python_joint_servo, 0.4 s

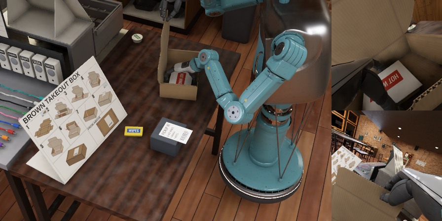R joints 68 17 -36 119 25 -98 60, 563 -58 1083, 31 36 -88, 95 -6 31, 0, tips 16 38 124, 22 52 126, 5 51 124. L joints 39 17 -53 114 6 -83 58, 483 21 806, 6 -18 -98, -99 8 -7, 96, tips 17 19 119, 21 -112 121, 4 -112 122. Torso joints 249. Base. Camera 467 1506 2078, 4 -71 -71, -100 -7 2
right.servo_j([1.179, 0.294, -0.627, 2.074, 0.433, -1.711, 1.043])
right.gripper.move(0.000)
right.move_thumb(0.016, 0.038, 0.124)
right.move_index(0.022, 0.052, 0.126)
right.move_middle(0.005, 0.051, 0.124)
left.servo_j([0.674, 0.304, -0.932, 1.987, 0.109, -1.457, 1.007])
left.gripper.move(0.096)
left.move_thumb(0.017, 0.019, 0.119)
left.move_index(0.021, -0.112, 0.121)
left.move_middle(0.004, -0.112, 0.122)
torso.move(0.249)
base.move(0.000, 0.000, 0.000)

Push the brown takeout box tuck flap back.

right.servo_j([1.165, 0.295, -0.630, 2.128, 0.426, -1.746, 1.063])
right.move_thumb(0.018, 0.063, 0.112)
right.move_index(0.019, 0.032, 0.117)
right.move_middle(0.005, 0.045, 0.121)
left.servo_j([0.674, 0.304, -0.932, 1.988, 0.109, -1.457, 1.007])
left.move_thumb(0.015, 0.018, 0.119)
left.move_index(0.021, -0.113, 0.121)
